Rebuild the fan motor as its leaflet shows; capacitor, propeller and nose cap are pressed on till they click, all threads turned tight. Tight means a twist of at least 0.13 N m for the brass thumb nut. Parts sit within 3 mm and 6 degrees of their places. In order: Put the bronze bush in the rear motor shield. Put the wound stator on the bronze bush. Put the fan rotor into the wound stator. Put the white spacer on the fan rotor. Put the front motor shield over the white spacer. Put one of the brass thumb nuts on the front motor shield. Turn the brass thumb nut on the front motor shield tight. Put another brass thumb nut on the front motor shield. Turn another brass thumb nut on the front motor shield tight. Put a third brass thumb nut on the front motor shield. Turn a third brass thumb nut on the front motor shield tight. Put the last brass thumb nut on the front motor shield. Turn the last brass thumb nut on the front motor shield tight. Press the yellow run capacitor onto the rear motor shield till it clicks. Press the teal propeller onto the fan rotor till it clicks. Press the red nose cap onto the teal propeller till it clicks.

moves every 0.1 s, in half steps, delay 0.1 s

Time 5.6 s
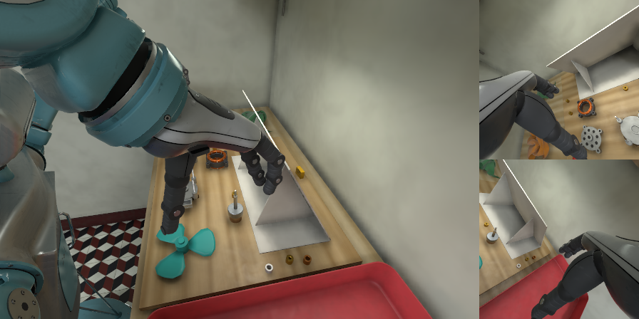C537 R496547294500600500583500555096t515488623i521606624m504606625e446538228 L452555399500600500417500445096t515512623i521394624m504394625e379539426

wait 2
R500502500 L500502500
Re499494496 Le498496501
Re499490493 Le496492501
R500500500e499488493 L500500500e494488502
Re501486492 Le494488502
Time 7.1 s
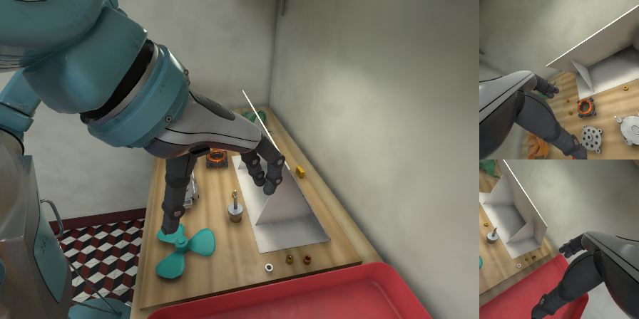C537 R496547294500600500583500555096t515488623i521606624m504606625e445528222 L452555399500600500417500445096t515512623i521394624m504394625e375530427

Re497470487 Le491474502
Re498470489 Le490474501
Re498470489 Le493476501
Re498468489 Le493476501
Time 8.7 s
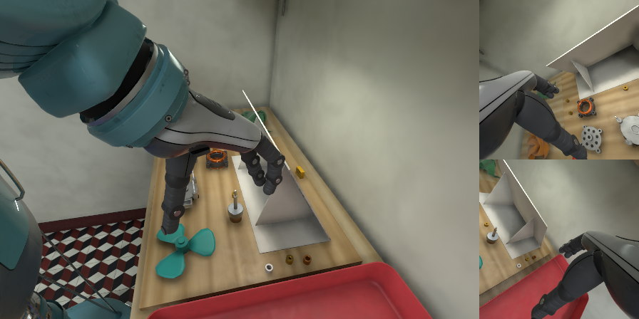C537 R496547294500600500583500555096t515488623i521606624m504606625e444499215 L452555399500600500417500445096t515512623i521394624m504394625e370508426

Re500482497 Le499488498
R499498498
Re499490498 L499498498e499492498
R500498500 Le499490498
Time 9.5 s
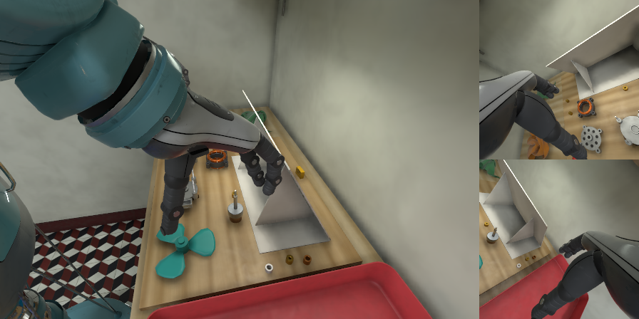C537 R496547294500600500583500555096t515488623i521606624m504606625e444494215 L452555399500600500417500445096t515512623i521394624m504394625e370504426

hold
hold
B503506493
B508517481
B514529468
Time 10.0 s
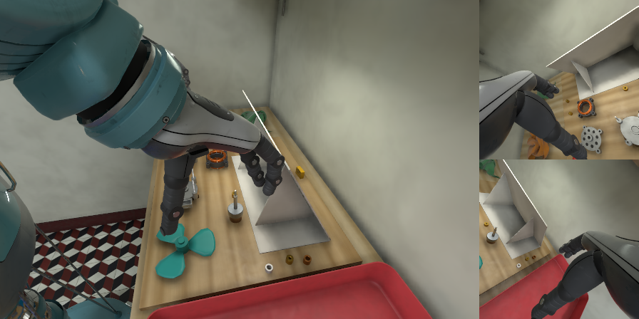C537 R496547294500600500584500554096t515488623i521606624m504606625e443494215 L453555399500600500416500445096t515512623i521394624m504394625e370504427

B520539456
B524546447
B527551441
B528552439
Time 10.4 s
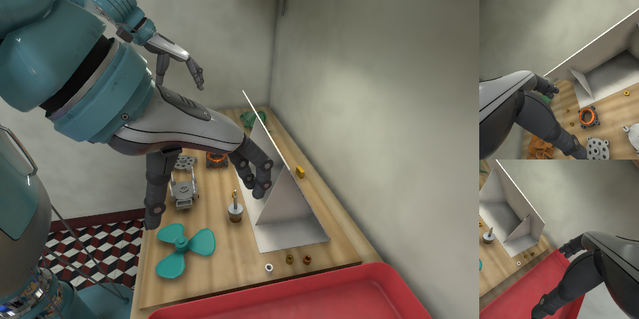C537 R492547294500600500590500543096t515488623i521606624m504606625e429494222 L462555404500600500410500457096t515512623i521394624m504394625e384504442

B527551441
B525546447
B521539455
L500500497 B515529465
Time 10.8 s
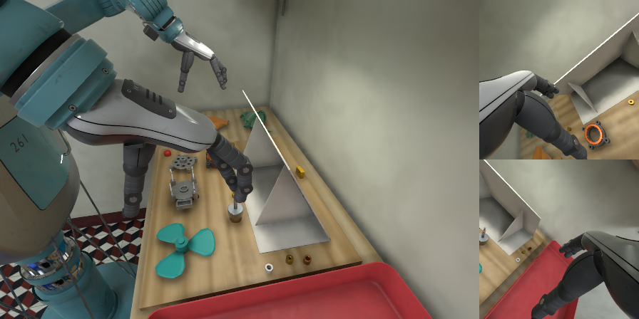C537 R486547296500600500596500526096t515488623i521606624m504606625e412494236 L477555409500600500404500474096t515512623i521394624m504394625e407504460

B509518478
hold
hold
hold
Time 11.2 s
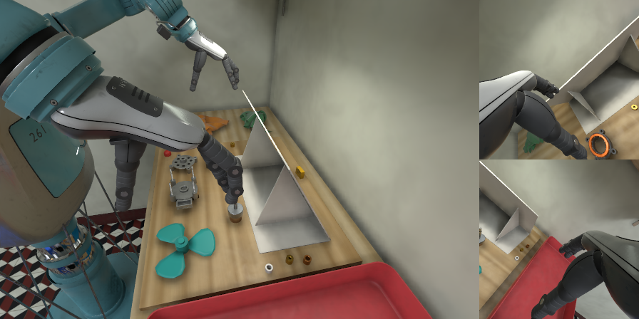C537 R484547296500600500598500519096t515488623i521606624m504606625e405494242 L483555410500600500402500481096t515512623i521394624m504394625e417504466

hold
hold
hold
hold
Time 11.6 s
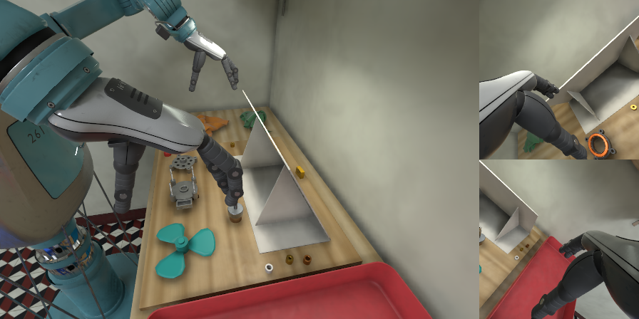C537 R484547296500600500598500519096t515488623i521606624m504606625e406494242 L483555409500600500402500480096t515512623i521394624m504394625e416504465

hold
hold
Li501500500
Li502500500m501500500
Lm502500500
Li502500500
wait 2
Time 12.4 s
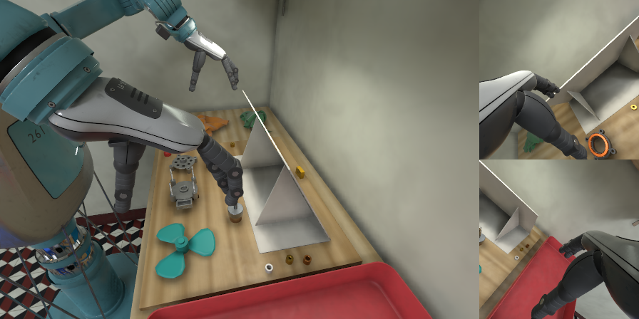C537 R484547296500600500598500519096t515488623i521606624m504606625e406494242 L483555409500600500402500481096t515512623i524395624m506394625e416504465

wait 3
Ri501500500
Ri502500500m501500500
Rm502500500
Rm502500500
Ri501500500
hold
hold
R501504502i500498501 L497502503i500501500
R513518512500494500500t500505501i500491501m500494500 L486516517500504500500t500499500m500501500
R525536526500486500500t500511501i500486501m500488500 L471530536500508500500
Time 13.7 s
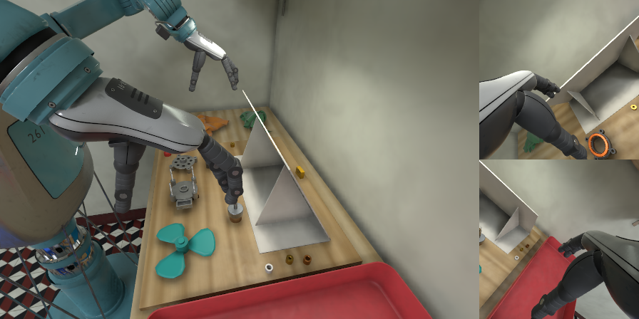C537 R484547296500600500598500519096t515488623i524605624m506606625e406494242 L483555409500600500402500481096t515512623i524395624m506394625e416504465

R537556539500480500500t500512501i500488500m500488500 L458546555500514500500
R544570547500476500500t500513500i500490499m500488500 L447554567500516500500
R549576550500474500500t500512500i500489500m500488500 L443558571500516500500
R549576550502474499500t500512500i500488500m500488500 L443560571498518501500e420540567
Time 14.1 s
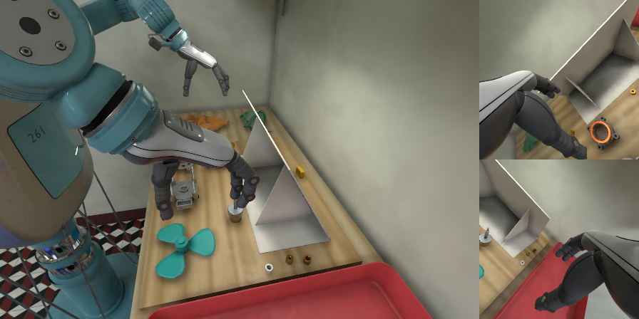C537 R491558303499600500595501532076t515501624i524590625m506593625e416494247 L474564420500600500401501489096t515511623i524396624m506395625e407511478

R546576547502474499500t500513500i500487500m500488500 L443560571498518501500
R542576543502476499500t500511500i500489500m500488500 L441560573500516500500
R535578534502482499500t500510500i500495500m500489500 L441560573501516502500
R527576525500486497500t500502500i500496500m500495500 L443560571501518502500
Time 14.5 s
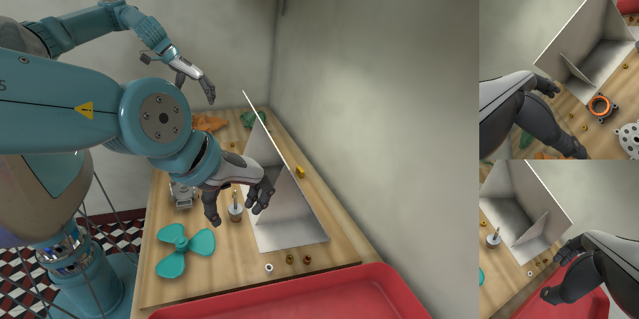C537 R501575313499600500587501550047t515515624i524575625m506579625e432497256 L462577436501600500400501502096t515511623i524396624m506395625e389521491

R517574517500490497500t500502500m500496500 L444558570500518500500
R512570511502494499500t500499500i501500500m500499500 L444556567498516501500
R507560505t500508499i500496500m500495499 L454546556500512500500
R501548502t500502500i500499500m500499500 L467534542500510500500
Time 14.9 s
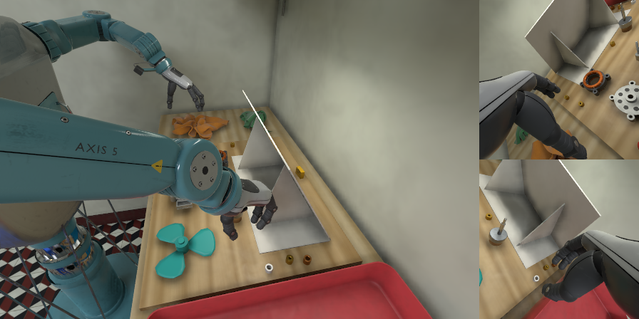C537 R505591317500600500583500556038t515519624i524572625m506572625e441504262 L449589451500600500401500515096t515511623i524396624m506395625e367530497

R500528500t500506499i499497499m500497499 L483518523
Rt500499500i500501500m500502500
hold
hold
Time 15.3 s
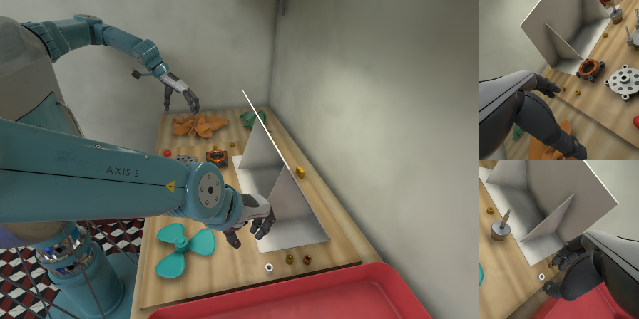C537 R505598318500600500583500556031t515524624i523569625m506569625e443507264 L445594456501600500402501520096t515511623i524396624m506395625e359532497

Ri500501500
Re499500498 L500498500e500502500
R502498499e497504497 Le498510501
Re495508494 Le497520500
Re492514491 L500498500e496530501
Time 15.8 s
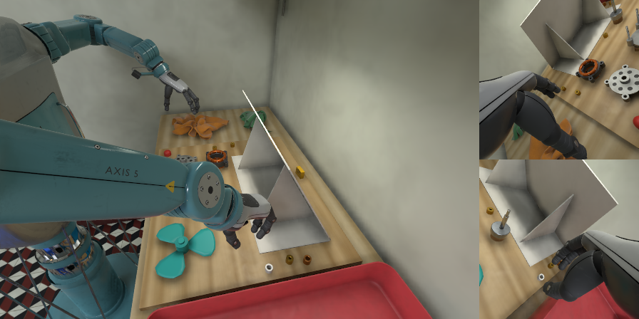C537 R505597318500600500583500556034t515522624i524571625m506571625e443507264 L445594456500600500402500519096t515511623i524396624m506395625e359533497

R500498500e491518489 Le496534501
Re491520487 Le498536501
Re491522487 Le498536501
Re492524488 L500502500e501536502
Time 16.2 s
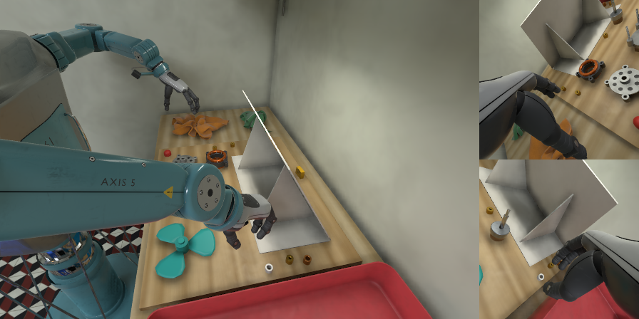C537 R505597318500600500583500556034t515522624i524571625m506571625e441511261 L445593456500600500402500519096t515511623i524396624m506395625e358540498

R500502500e494522490 Le501532502
Re496518493 Le501524502
R500502500 L500500500
Re499506498 Le503508500
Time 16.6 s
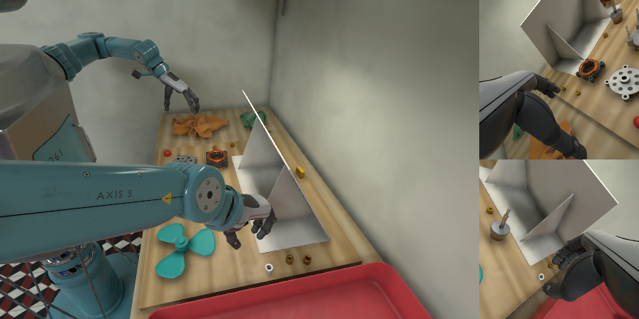C537 R505598318500600500583500556034t515522624i524571625m506571625e440515259 L445594456500600500402500519096t515511623i524396624m506395625e358547498

hold
R500502500
hold
hold
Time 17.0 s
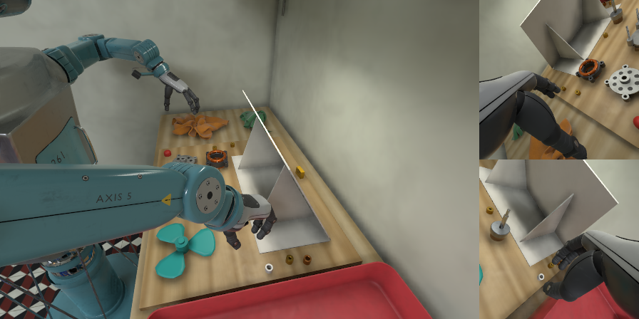C537 R505598318500600500583500556034t515522624i524571625m506571625e440516259 L445594456500600500402500519096t515511623i524396624m506395625e358548498

hold
hold
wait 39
R500502500 L500502500
Re503496503 Le502492499
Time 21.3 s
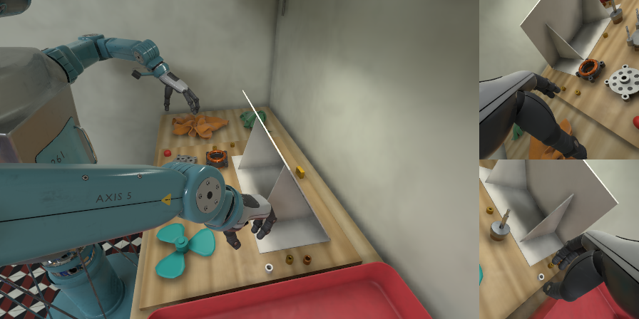C537 R505598318500600500583500556034t515522624i524571625m506571625e440516259 L445594456500600500402500519096t515511623i524396624m506395625e358548498

R500502500e505488506 L500502500e502484499
Re506482510 Le502474499
Re508480512 Le502470499
Re509478513 Le502464499
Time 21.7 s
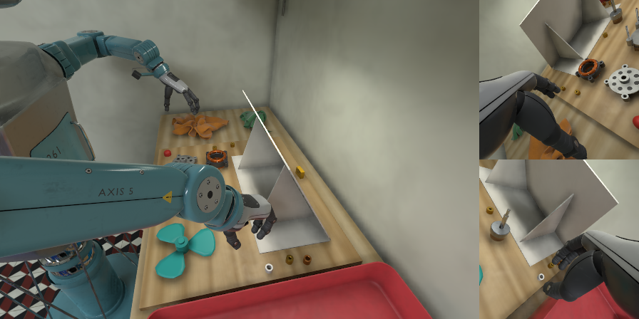C537 R505598318500600500583500556034t515522624i524571625m506571625e441514260 L445594456500600500402500519096t515511623i524396624m506395625e358545498

Re509478513 Le504462499
Re508480512 Le504462499
Re508482512 Le504466499
R500498500e505484509 L500498500e504472499
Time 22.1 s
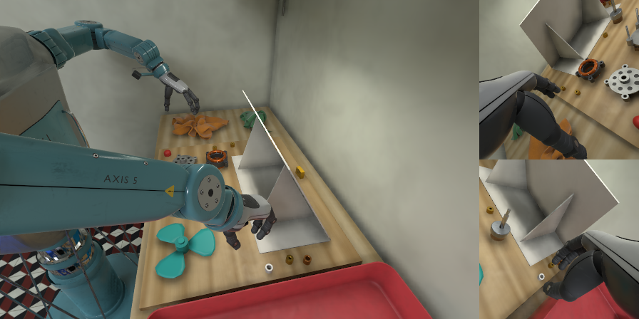C537 R505598318500600500583500556034t515522624i524571625m506571625e442509263 L445594456500600500402500519096t515511623i524396624m506395625e359537498

Re504488505 Le504480499
hold
hold
hold
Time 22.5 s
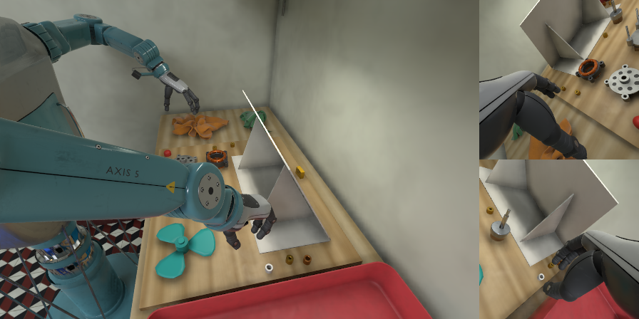C537 R505598318500600500583500556034t515522624i524571625m506571625e443507264 L445594456500600500402500519096t515511623i524396624m506395625e359532497

hold
hold
hold
R496500498 L497500500 B501499501
R489500496 L492500497 B504499501
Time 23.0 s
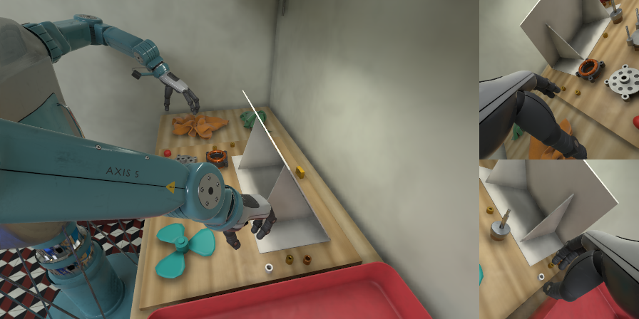C537 R505598318500600500583500556034t515522624i524571625m506571625e443507264 L445594456500600500402500519096t515511623i524396624m506395625e359532498

R483500493 L486500496 B508499502
R479500494 L483500496 B510499502
R476500494500502500500 L482500495500502500500 B512499503
R475500493 L479500494 B512500503
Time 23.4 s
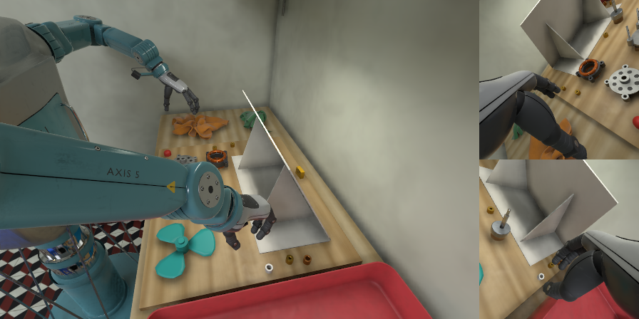C537 R505598317500600500582500557034t515522624i524571625m506571625e445507262 L445594456500600500402501519096t515511623i524396624m506395625e359533497

R478500493 L482500495 B510500502
R482500495 L486500496 B508499501
hold
R496500498 B501500501
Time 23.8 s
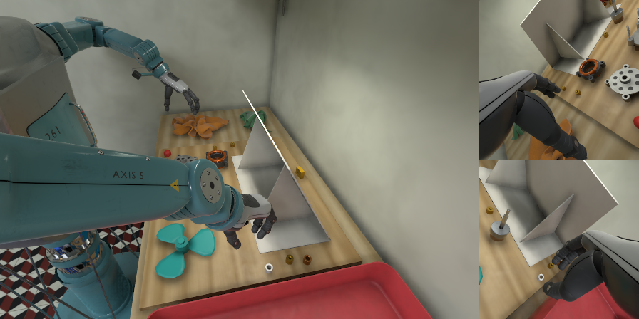C537 R506598318500600500583500556034t515522624i524571625m506571625e447508258 L445594456501600500402501519096t515511623i524396624m506395625e359534498

hold
L498500501
hold
hold
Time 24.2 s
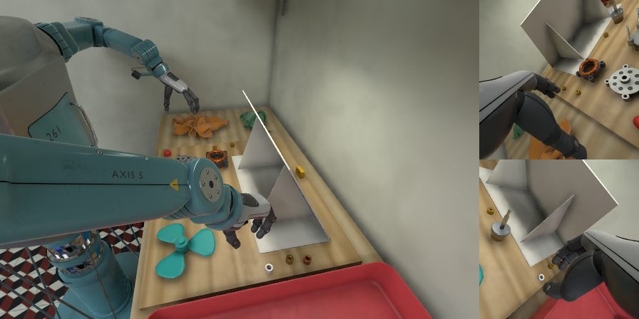C537 R505597318500600500582500557034t515522624i524571625m506571625e447508258 L445594456501600500402501519096t515511623i524396624m506395625e359534498

hold
hold
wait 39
R500500503 L500500503 B500499500
R498500510 L498500510 B500497500
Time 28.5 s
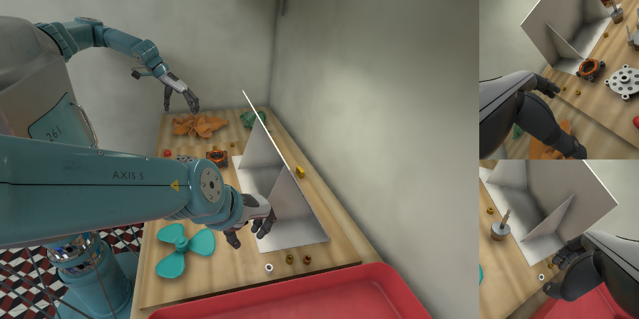C537 R505598318500600500582500557034t515522624i524571625m506571625e447508258 L445594456501600500402501519096t515511623i524396624m506395625e359534498

R496500514 L496500514 B500494500
R495500518 L495500518 B500491500
R496500522 L494500521 B500488499
R497500527 L493500525 B500487499
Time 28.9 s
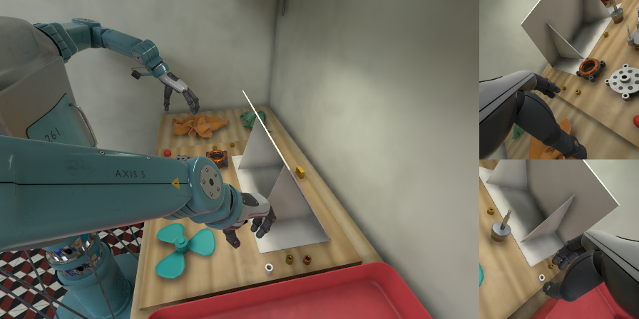C537 R505597318500600500582500557034t515522624i524571625m506571625e449509257 L444594457501600500402501519096t515511623i524396624m506395625e357535495

R494500529 L492500528 B501486499
R492500531 L492500531 B501486499
R494500529 L494500529 B500486500
R495500528 L494500527 B500487500
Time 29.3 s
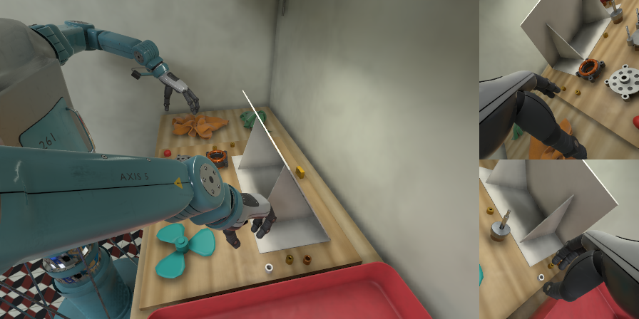C537 R505597318500600500583500556034t515522624i524571625m506571625e452509253 L445594456501600500402501519096t515511623i524396624m506395625e354536488

R494500524 L493500525 B500489499
R497500521 L494500521500498500500 B500491499
R498500515 L495500515 B500493500
R498498510 L497500508 B500495500
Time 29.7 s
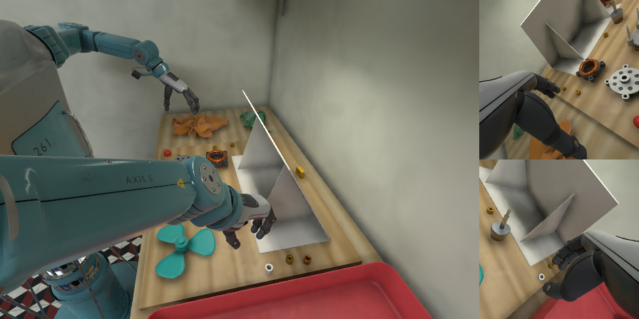C537 R505598318500600500583500556034t515522624i524571625m506571625e455510251 L445594456501600500402501519096t515511623i524396624m506395625e352537482

hold
hold
hold
hold
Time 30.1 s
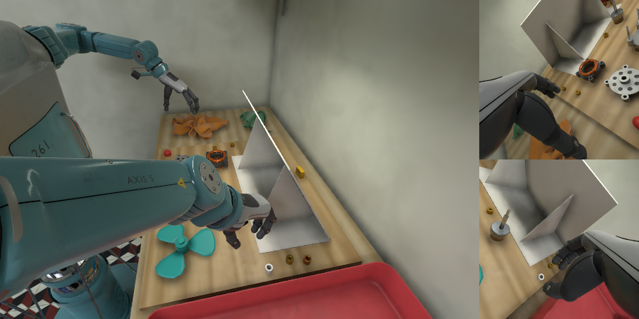C537 R505597318500600500583500556034t515522624i524571625m506571625e456510250 L445594456501600500402501519096t515511623i524396624m506395625e352537481

L500500500
hold
hold
hold
hold
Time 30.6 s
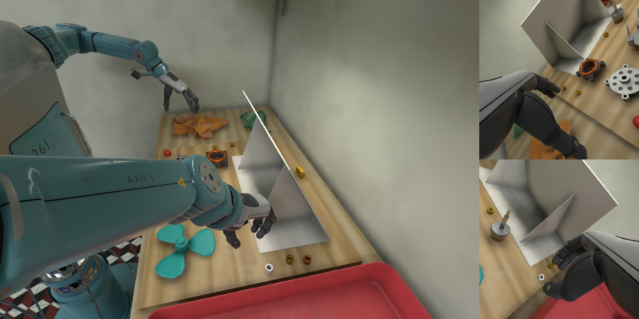C537 R505597318500600500583500556034t515522624i524571625m506571625e456510250 L444594456501600500402501519096t515511623i524396624m506395625e352537481

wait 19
R502500499 L502500499
R505500496 L505500496 B499502500
R509500492 L509500492 B497505500
R511500491 L511500491 B495507500
R514498488 L512500487 B494508500
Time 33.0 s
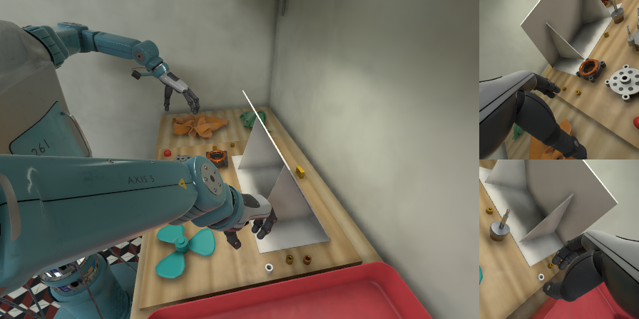C537 R506597318500600500583500556034t515522624i524571625m506571625e455510251 L445594456501600500402501519096t515511623i524396624m506395625e352537482

R517500483 L517500483 B493509500
R520500480 L520500480 B493511500
R520500480 L520500480 B492512500
R523500480 L521500482 B492512500
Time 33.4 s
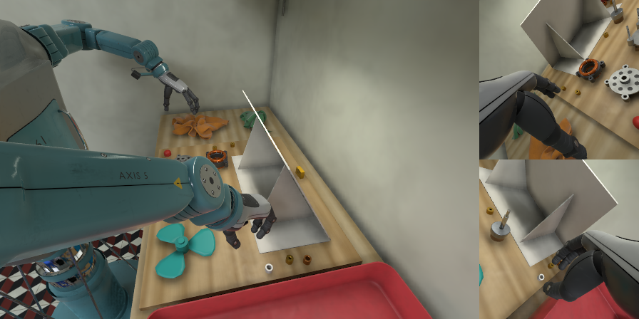C537 R505597318500600500583500556034t515522624i524571625m506571625e451509254 L445594456501600500402500519096t515511623i524396624m506395625e354535487

R521500479 L521500479 B492512500
R521500479 L521500479 B492511500
R521500482 L520500483 B492510500
R518500484 L518500484 B493509500
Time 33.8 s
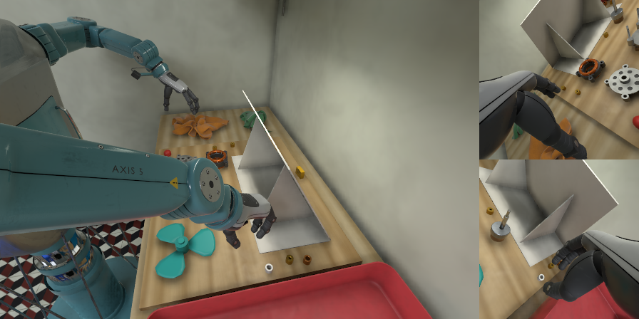C537 R505597318500600500583500556034t515522624i524571625m506571625e446507260 L444594456500600500402501519096t515511623i524396624m506395625e356534492

R514500485 L514500485 B495508500
R512500489 L511500488 B496507500
R509500492 L509500492 B497505500
hold
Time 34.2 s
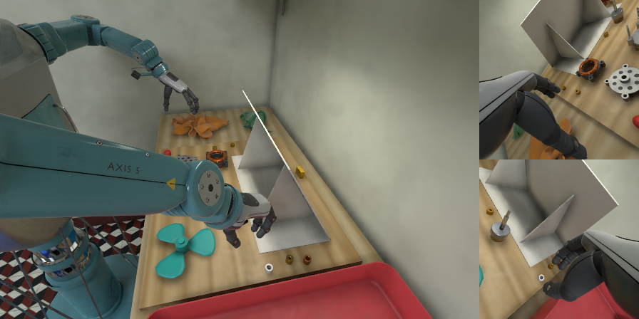C537 R505597318500600500583500556034t515522624i524571625m506571625e444506264 L444594456501600500402501519096t515511623i524396624m506395625e357533496

hold
hold
hold
hold
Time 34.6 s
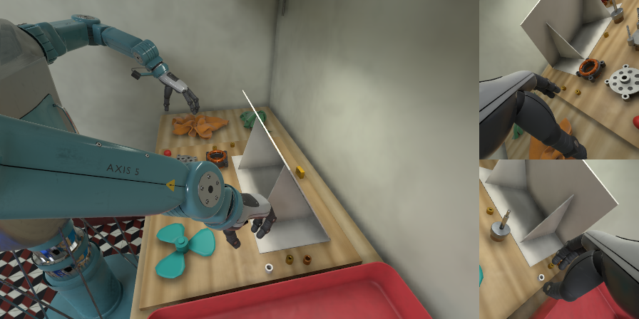C537 R505597318500600500583500556034t515522624i524571625m506571625e443506264 L445594456501600500402501519096t515511623i524396624m506395625e358532496

hold
hold
R500498500 L500498500
Re497504497 L500498500e498510501
Re495510494 Le496520501
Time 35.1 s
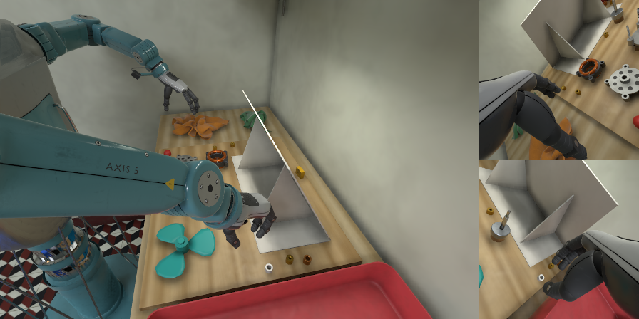C537 R505597318500600500583500556034t515522624i524571625m506571625e443506264 L444594456501600500402501519096t515511623i524396624m506395625e358532496

Re494514490 Le496526501
Re494514490 Le496528501
R500496500e492516488 L500498500e496532501
Re491520487 Le497534503
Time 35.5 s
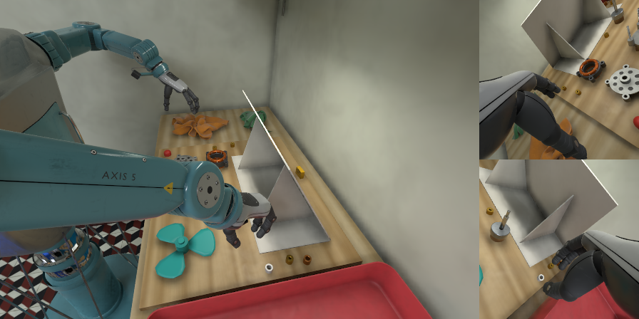C537 R505597318500600500583500556034t515522624i524571625m506571625e442509263 L444594456501600500402501518096t515511623i524396624m506395625e357537496

Re491522487 Le498534501
Re492522488 Le498534501
Re492524488 Le501536502
Re492526488 Le501538502
